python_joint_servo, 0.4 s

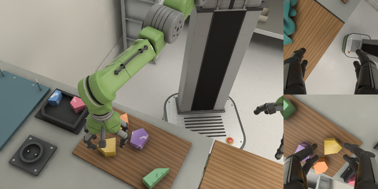R joints 38 10 55 32 41 -121 93, 480 -505 68, -1 0 -100, 2 -100 0, 68, tips 18 -42 146, 18 42 147, -18 43 147, -18 -42 147. L joints -22 15 25 81 122 157 144, 512 -16 127, 1 -16 -99, -99 -10 1, 126, tips 18 74 147, 18 -74 147, -18 -74 147, -18 74 147. Torso joints 795. Base. Camera 919 -422 852, -62 3 -79, 6 100 0
right.servo_j([0.656, 0.170, 0.966, 0.561, 0.720, -2.106, 1.616])
right.gripper.move(0.068)
right.move_thumb(0.018, -0.042, 0.146)
right.move_index(0.018, 0.042, 0.147)
right.move_middle(-0.018, 0.043, 0.147)
right.move_ring(-0.018, -0.042, 0.147)
left.servo_j([-0.382, 0.265, 0.430, 1.406, 2.121, 2.739, 2.519])
left.gripper.move(0.126)
left.move_thumb(0.018, 0.074, 0.147)
left.move_index(0.018, -0.074, 0.147)
left.move_middle(-0.018, -0.074, 0.147)
left.move_ring(-0.018, 0.074, 0.147)
torso.move(0.795)
base.move(0.000, 0.000, 0.000)

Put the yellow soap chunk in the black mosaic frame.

right.servo_j([0.657, 0.174, 0.963, 0.559, 0.722, -2.104, 1.613])
right.move_index(0.018, 0.042, 0.146)
right.move_ring(-0.018, -0.043, 0.147)
left.servo_j([-0.382, 0.266, 0.429, 1.405, 2.122, 2.738, 2.520])
